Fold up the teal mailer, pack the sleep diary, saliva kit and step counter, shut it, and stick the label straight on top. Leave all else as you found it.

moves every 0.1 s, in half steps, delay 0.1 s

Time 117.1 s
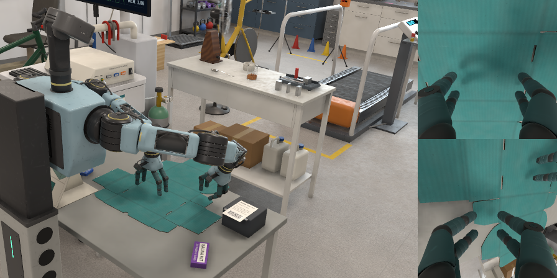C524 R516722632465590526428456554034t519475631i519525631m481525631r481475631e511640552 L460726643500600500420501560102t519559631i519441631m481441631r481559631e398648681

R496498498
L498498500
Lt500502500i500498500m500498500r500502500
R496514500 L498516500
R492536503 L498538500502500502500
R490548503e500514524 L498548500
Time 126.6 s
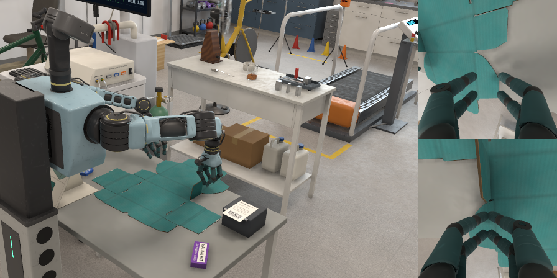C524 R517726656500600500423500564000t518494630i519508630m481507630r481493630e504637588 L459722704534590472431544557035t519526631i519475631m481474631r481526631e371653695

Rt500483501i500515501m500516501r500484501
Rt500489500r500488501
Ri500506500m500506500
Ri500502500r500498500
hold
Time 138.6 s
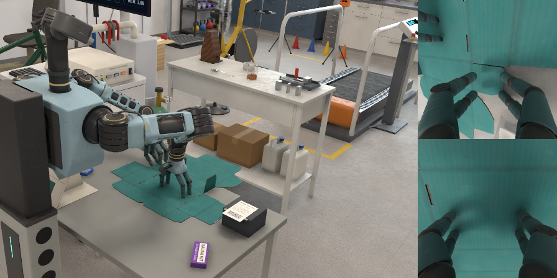C524 R483733652500600501423499563102t518440631i519558631m481558631r481440631e502636591 L462730702533590473430543558037t519529631i519476631m481476631r481529631e381644693

Rr500502501 L507490493
Rt500502501 L505482494t500492499m500506499
Rm500502500r500503501 L507474491
Rt500503501i500502500 L513462487i500501500
Rm500502499 L520450480
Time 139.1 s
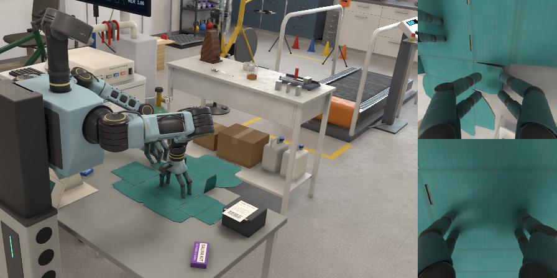C524 R483733652500600500423500563103t519439631i519558631m481558631r481440631e502636591 L463725701533590473430543558027t519527631i519483629m481483629r481527631e380641694

Rt500504501 L532440471
Rm500502499r500504501 L535444467t500496499i500498501m500498501r500494499
L511468487t500497500i500496501m500496501r500496500e498478500
Rt500504501m500502500 L481500514i500495501r500496500
Rt500504501 L459540534m500496501r500498500
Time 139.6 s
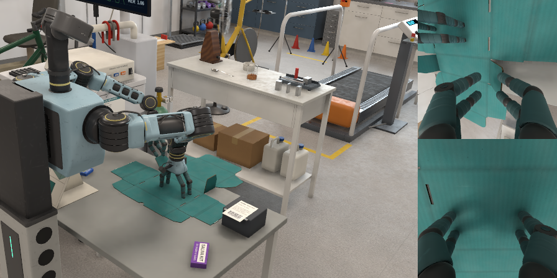C524 R483733652500600500423500564103t519441631i519560631m481560631r481441631e502636591 L464718700533590473431543558027t519523631i519480630m481480630r481522630e380636694

R498516498500500500500t500504501i500501500 L457566536t500502500i500494501m500494501r500503500
L472570522r500504501
L492556505
L513530487
Ri500501500m500500501 L526508478
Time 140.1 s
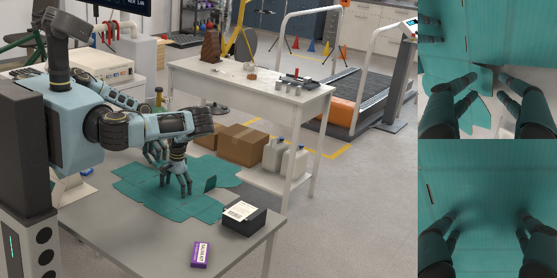C524 R483733652500600500423500564103t519441631i519560631m481560631r481441631e502636591 L461729703534590472431544557034t519525631i519475631m481475631r481525631e379644694

Ri500499500 L528482476e522488494
L526462480e516468497
Rm500499500r500503502 L530448475e516460497
L536442471e520466494
L547450460e529474486
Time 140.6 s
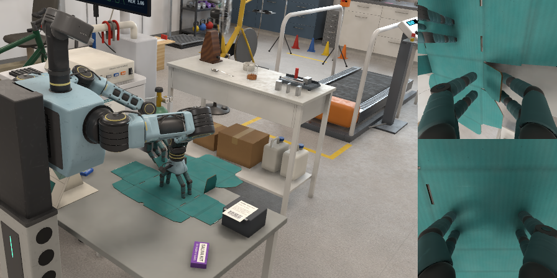C524 R483733652500600500423500564102t519441631i519559631m481560631r481440631e502636591 L468721697534590472431544557035t519526631i519475631m481475631r481526631e383639693

Rm500499500 L554462453
Rr500504501 L562480449t500499500r500499499
L564498449t500499501
L562518449
Ri500500501 L556536453r500498500
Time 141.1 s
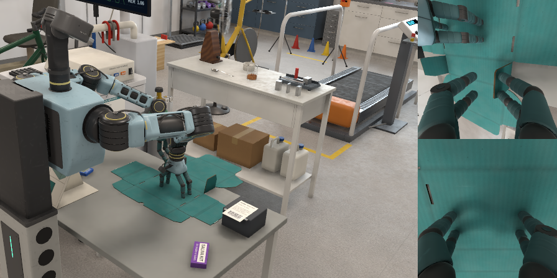C524 R483733652500600500423500564102t519441631i519559631m481560631r481440631e502636591 L481719686533590472431543557035t519526632i519475631m481475631r481526631e393639686

L547552460t500499500r500499500
Rm500499501r500504501 L536556469
L521522482
Rr500504501 L505476494e504476504
L495438506e484448527
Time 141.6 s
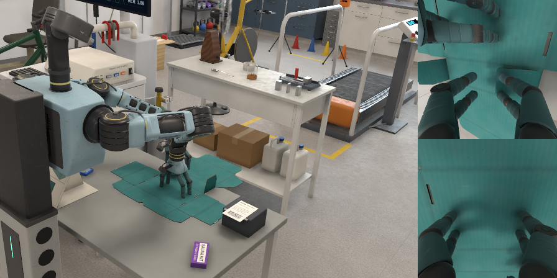C524 R483733652500600500423500564102t519442631i519560631m481560631r481441631e502636591 L487723681534590472431544558034t519525631i519475631m481475631r481525631e400645679

Rt499503501m500498501 L479428510
L452438500
L420454485500500500500
L395470473e413428559
L385482467e412430547
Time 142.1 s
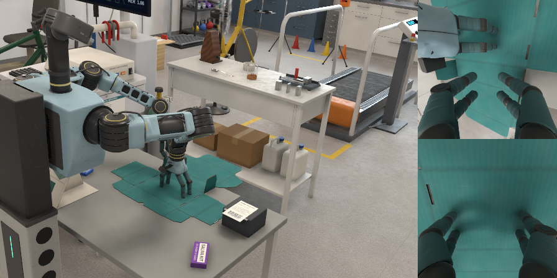C524 R483733652500600500423500564102t519441631i519559631m481560631r481441631e502636591 L476712680534590474431543558034t519525631i519475631m481475631r481525631e388630690

Rt500502501m500498500 L385494465
L385508463e414470533
Ri500499500 L386516461e406500534
L386520461e400520532
L386520461e398532527
